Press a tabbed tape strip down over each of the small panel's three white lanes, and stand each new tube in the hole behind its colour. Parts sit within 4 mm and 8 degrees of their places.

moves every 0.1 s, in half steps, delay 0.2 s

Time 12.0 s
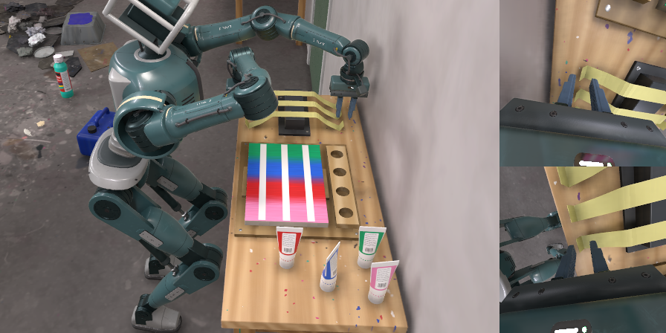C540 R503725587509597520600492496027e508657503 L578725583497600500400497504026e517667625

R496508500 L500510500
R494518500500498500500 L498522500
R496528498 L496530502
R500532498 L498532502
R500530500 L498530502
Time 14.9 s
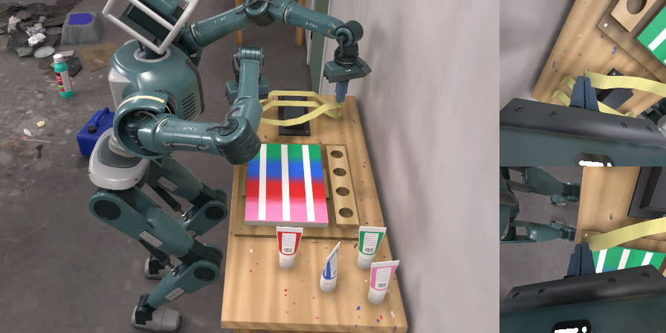C540 R502709551492598519592500539000e494668468 L572710580500600500408500462000e513656626

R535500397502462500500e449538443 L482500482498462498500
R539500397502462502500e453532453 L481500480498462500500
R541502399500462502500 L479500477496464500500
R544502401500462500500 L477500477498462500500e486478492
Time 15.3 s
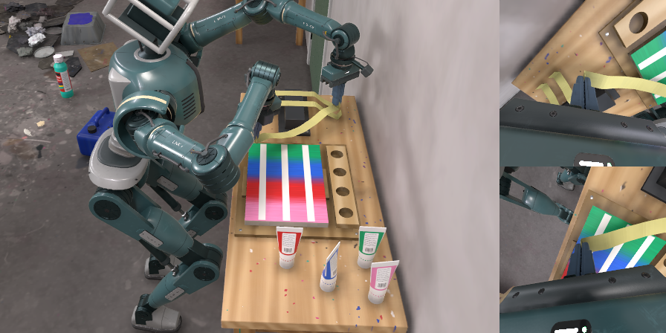C540 R509709529487598516578500563000e484675456 L569710576500600500422500438000e511654625

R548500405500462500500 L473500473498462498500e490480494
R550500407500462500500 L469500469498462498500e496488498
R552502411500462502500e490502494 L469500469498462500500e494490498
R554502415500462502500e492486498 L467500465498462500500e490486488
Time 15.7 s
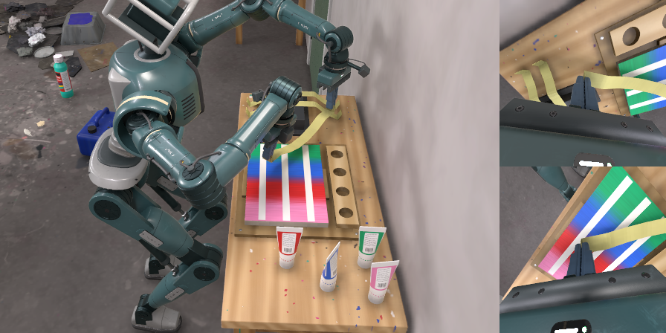C540 R518709508483598512558500582000e478679451 L563710571500600500442500419000e509650624

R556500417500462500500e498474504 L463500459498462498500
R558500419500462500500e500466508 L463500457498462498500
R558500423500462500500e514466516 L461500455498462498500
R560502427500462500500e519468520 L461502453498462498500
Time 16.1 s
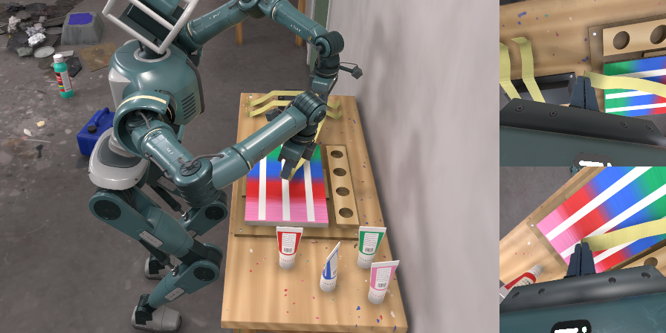C540 R529710491481598507533500594000e477675451 L555710563500600500466500406000e507647621

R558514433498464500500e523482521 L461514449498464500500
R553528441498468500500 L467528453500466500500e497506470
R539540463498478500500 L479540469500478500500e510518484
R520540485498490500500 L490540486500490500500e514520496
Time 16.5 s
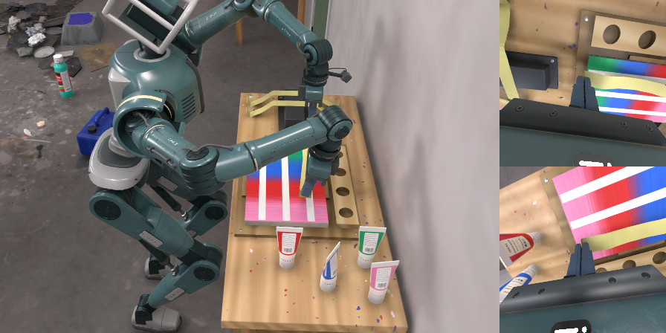C540 R541713476479598502508499600000e481672455 L547713553500600500492500400000e504646614

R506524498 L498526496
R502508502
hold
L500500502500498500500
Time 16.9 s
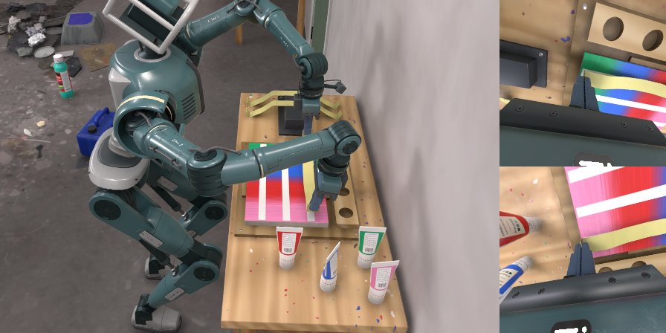C540 R543718474479598501504500600000e483673455 L546719551500600500496500400000e506648614

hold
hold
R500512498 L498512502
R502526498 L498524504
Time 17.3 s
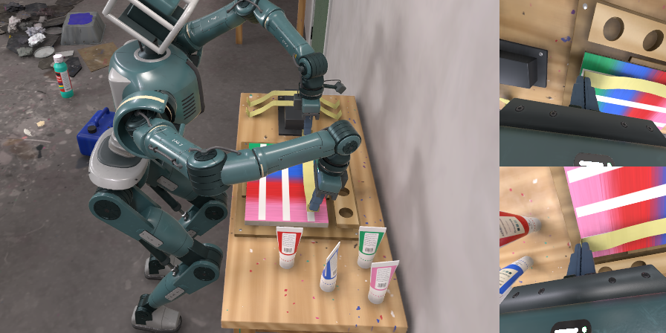C540 R543718474479598501504500600000e483673455 L546719551500600500496500400000e506648614

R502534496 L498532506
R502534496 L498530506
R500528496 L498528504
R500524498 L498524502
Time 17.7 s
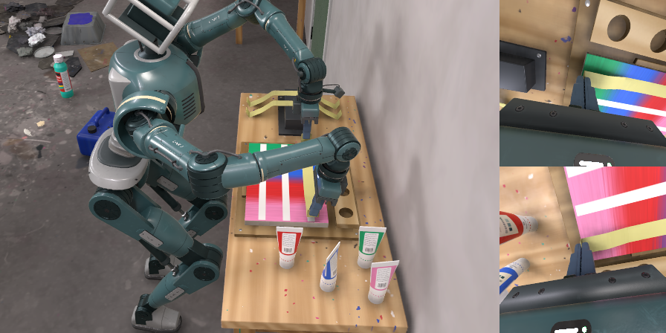C540 R543724474479598500504500600000e483676455 L545724552500600500496500400000e507650615

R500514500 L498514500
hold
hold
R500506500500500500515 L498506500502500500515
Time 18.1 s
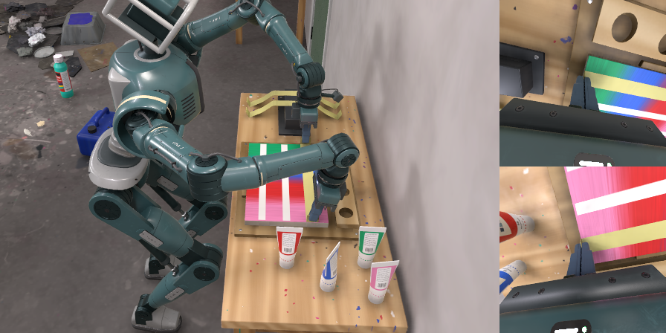C540 R543726473479598501504500600000e483677454 L545727553501600499497499400000e508650615

hold
hold
hold
R500488500500500500511 L500488500500500500511
R500472500 L502470500
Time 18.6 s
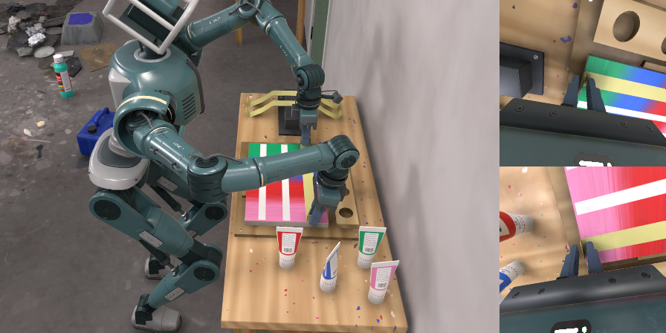C540 R543727473479598500503500600015e482677454 L545728553500600500497500400015e508650615

R499462522500500494500 L501460478
R501466558500500480500 L499466442e501520458
R502490578499500472500 L498490418e502540436
R502520578499500472500 L498522420e506556432
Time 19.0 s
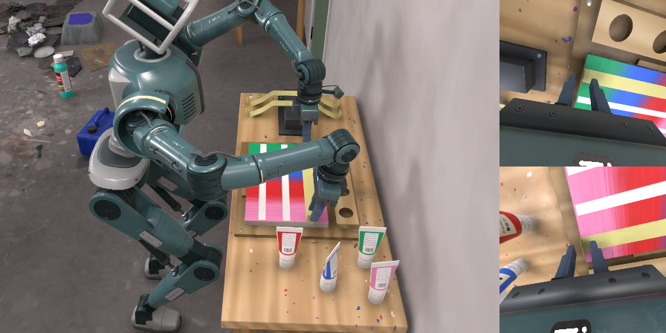C540 R543722477483598500503500600026e481675454 L545722550501600500497500400026e507651611

R501542556500500480500 L497542444e507554452
R499548526 L499548474
R500542504 L502542496
R500534498 L502534502
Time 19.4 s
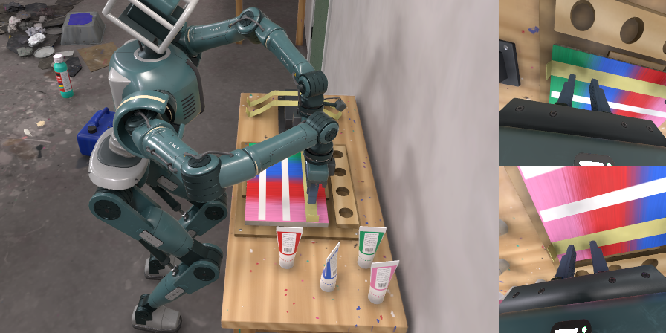C540 R544726490500600500504500600026e480677452 L544726536500600501497501400026e508661600

R500524498 L500524502e510514506
hold
hold
R500524496
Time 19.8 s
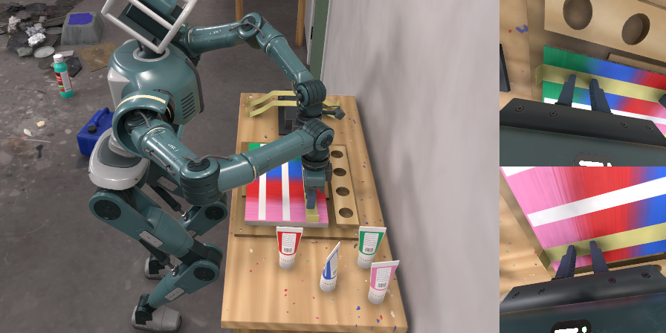C540 R544729491501600500504500600026e479677452 L544730535501600500497500400026e509663601

hold
R500514496 L500514502
R500496496 L500498502
R498468504498502502500 L502468506500504502500
R494430516500508500500e504466510 L506430514500508500500
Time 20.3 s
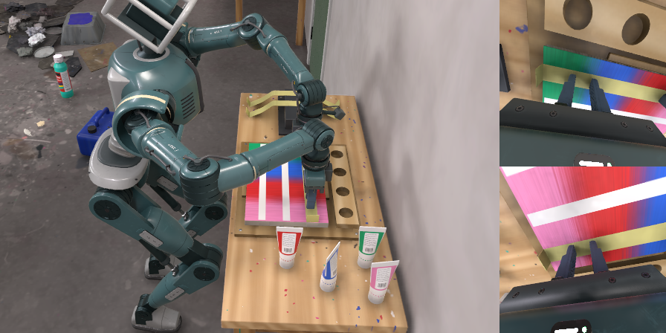C540 R544729491500600501504499600026e479678452 L544730535501600500497500400026e509663601

R483424542500516502500 L511424526500516500500
R472456569502528504500 L521454541500528500500
R468488589502536504500 L527484549500536500500
R466498593502538504500 L529496555500538500500
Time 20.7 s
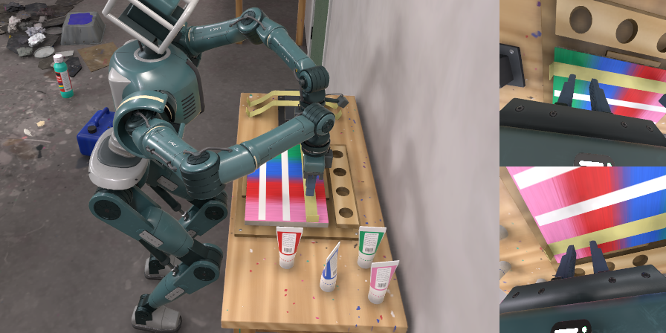C540 R541717496499600500512500599026e481672455 L546718539500600500488500401026e509658606

R464498593504538504500 L527500555500538500500
R464500595506538504500e525478529 L529502555498538500500
R464500595506538504500 L527502553498538500500
R464500595504538504500 L527500553500538502500
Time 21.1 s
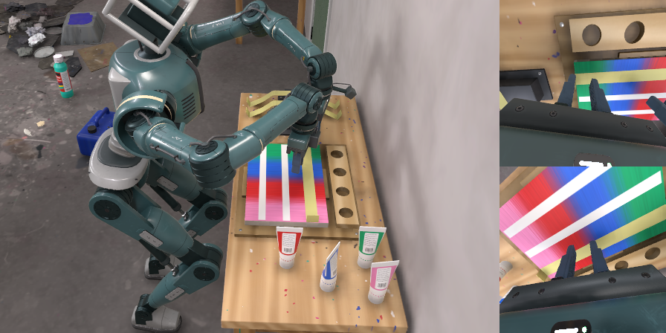C540 R534717516497600503539498592026e486668460 L552717550500600499461499408026e512658616

R464500595504540502500 L527500553500538502500
R466500595506540502500e527476543 L529500553500538500500
R466498595506538502500e527472547 L527500553500538500500
R464498593506538502500e527474551 L527498553500538500500
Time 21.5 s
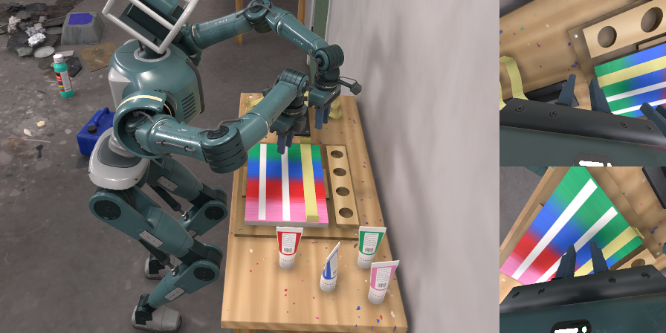C540 R526717536496600507563497578026e493663468 L558717562499600498437498422026e514659624

R466500595506540500500e527474555 L527498555500538500500
R466500595506540500500e525472559 L529500555500538500500
R466498595506538500500e522470565 L529500553500538500500
R466498595508538500500e518470568 L527500553500538502500
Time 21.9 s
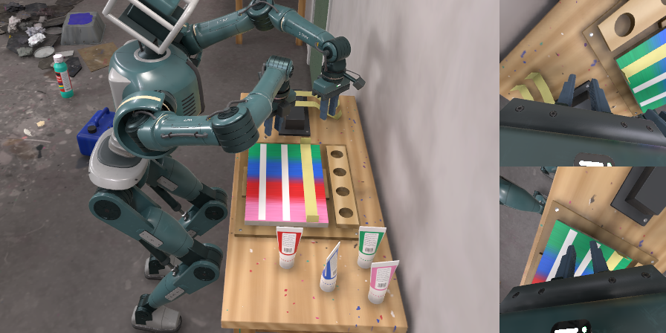C540 R519716556497599512582495557026e498657480 L564716573499600499418498443026e515661631

R466500595508538500500e514468572 L527500553500538502500
R468500595506540500500 L527500553500538500500
R468498593506540498500 L527500553500538500500
R468498595506538498500 L527500555500538500500
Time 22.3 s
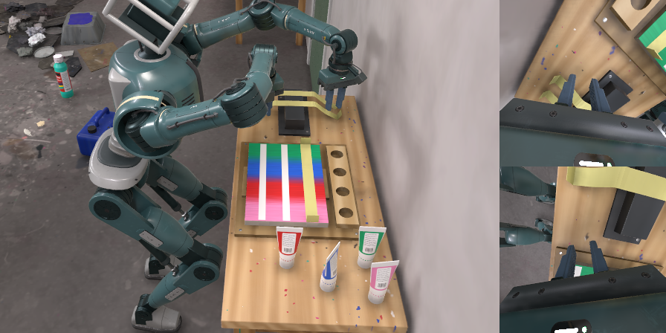C540 R512716576501599517594494533026e502650496 L570716584497600499406497467026e516663636

R468508591506536498500 L527508553500536500500
R472524583506534498500 L525522551502534500500
R478536561506526498500 L521536539502528500500
R489540534504514498500 L511542520500516500500
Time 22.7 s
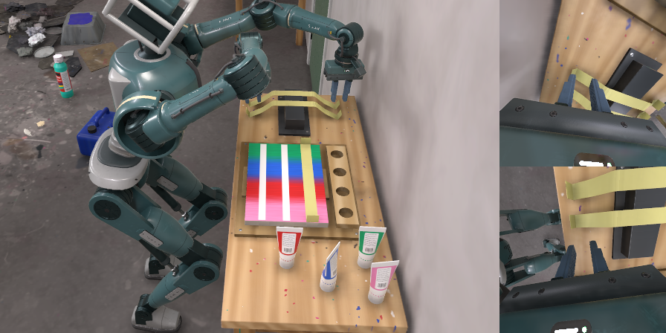C540 R505717596507598519600492506026e502645515 L576717595497600499400497493026e517667640

R496534510 L504534506500506500500
L500518500
hold
hold
